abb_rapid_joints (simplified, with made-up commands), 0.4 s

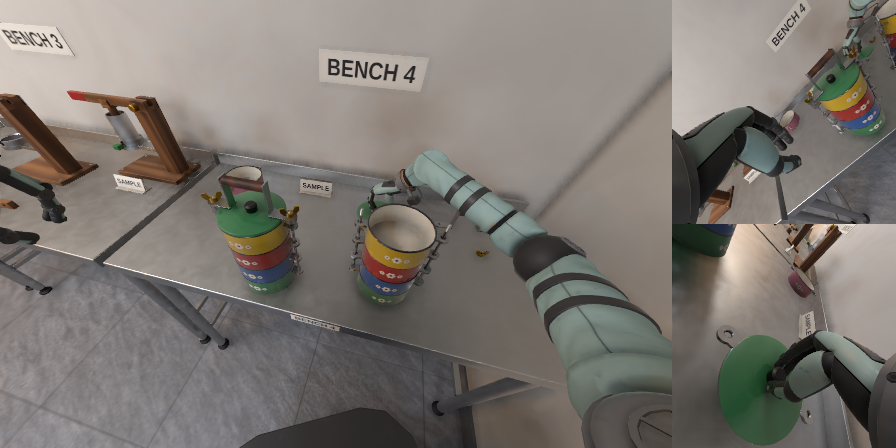R joints 59 52 -35 71 104 -75 -8, 631 -264 70, 0 0 -100, 68 73 0, 17, tips 13 22 104, 17 52 105, 3 51 105. L joints 55 123 -26 130 127 -49 29, 414 286 320, 16 -8 -98, -89 42 -18, 18, tips 13 -24 104, 18 -54 105, 4 -54 105. Torso joints 219. Base. Camera 159 -18 524, 68 -17 -71, -21 -98 3
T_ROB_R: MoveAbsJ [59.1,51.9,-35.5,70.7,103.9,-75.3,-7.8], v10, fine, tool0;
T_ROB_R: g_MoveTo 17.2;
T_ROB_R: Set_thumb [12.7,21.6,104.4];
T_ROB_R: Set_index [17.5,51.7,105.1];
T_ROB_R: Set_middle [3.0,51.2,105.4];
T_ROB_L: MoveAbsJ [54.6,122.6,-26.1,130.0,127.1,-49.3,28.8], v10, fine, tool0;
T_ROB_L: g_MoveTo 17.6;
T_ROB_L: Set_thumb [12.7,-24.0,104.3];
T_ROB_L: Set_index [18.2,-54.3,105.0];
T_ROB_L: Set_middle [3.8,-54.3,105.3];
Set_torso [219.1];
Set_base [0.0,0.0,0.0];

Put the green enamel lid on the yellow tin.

T_ROB_R: MoveAbsJ [64.9,59.3,-35.9,80.5,106.8,-81.6,9.1], v300, fine, tool0;
T_ROB_R: g_MoveTo 1.7;
T_ROB_R: Set_thumb [13.7,33.6,101.4];
T_ROB_R: Set_index [17.0,44.5,103.1];
T_ROB_R: Set_middle [4.0,46.2,103.4];
T_ROB_L: MoveAbsJ [54.6,122.7,-26.2,130.0,127.1,-49.2,28.8], v10, fine, tool0;
T_ROB_L: g_MoveTo 18.1;
T_ROB_L: Set_thumb [12.7,-24.1,104.3];
Set_base [0.0,0.1,0.0];
